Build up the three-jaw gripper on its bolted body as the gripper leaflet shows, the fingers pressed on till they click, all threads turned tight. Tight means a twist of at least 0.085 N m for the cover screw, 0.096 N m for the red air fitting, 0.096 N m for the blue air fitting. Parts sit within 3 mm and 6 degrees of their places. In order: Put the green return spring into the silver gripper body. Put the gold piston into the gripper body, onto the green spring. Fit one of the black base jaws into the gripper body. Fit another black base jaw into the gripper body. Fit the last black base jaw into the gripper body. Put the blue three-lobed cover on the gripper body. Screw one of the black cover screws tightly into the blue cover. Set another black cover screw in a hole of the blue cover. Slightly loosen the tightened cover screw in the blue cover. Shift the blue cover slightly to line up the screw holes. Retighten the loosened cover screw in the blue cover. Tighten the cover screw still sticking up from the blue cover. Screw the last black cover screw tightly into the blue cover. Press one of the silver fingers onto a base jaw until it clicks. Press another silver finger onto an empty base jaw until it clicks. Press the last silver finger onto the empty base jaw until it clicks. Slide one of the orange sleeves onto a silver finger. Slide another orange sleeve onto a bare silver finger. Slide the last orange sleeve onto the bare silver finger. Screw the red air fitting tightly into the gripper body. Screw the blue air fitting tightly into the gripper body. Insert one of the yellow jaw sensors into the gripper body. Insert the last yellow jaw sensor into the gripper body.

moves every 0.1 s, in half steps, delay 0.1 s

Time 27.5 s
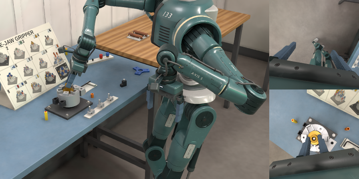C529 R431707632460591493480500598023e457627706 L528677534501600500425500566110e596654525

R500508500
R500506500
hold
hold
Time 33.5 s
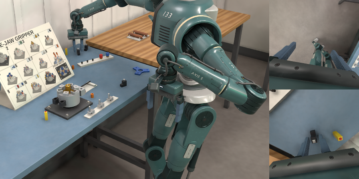C529 R420730781500600500405500470029e485641761 L528677534501600500425500566110e596654525

R500500500500500500480
hold
hold
hold
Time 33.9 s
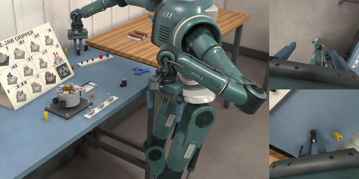C529 R420730781500600500405500470016e485641761 L528677534501600500425500566110e596654525

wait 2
R500490500
R500476500
R501450498
R501428490
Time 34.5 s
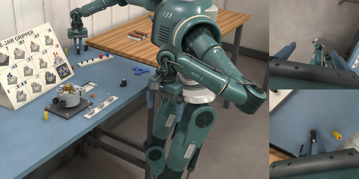C529 R420728781500600500405500470015e485639762 L528677534501600500425500566110e596654525

R505418461500502500500
R506416428500506500500
R507418407501508498500
R506424396499508497500e516474508
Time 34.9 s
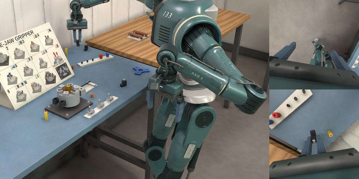C529 R421709770499600500404499473015e494630769 L528677534501600500425500566110e596654525

R508434391498508499500e506476502
R508442384498508499500
R510456379498510499500
R508468374498510499500
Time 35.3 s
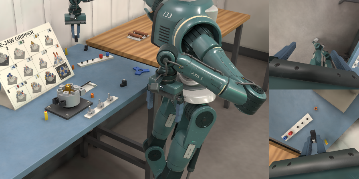C529 R423694746499600500402499479015e494626768 L528677534501600500425500566110e596654525

R508484372499510497500
R509494370499510497500e454476463
R511498370500510500500
R511498370500508500500
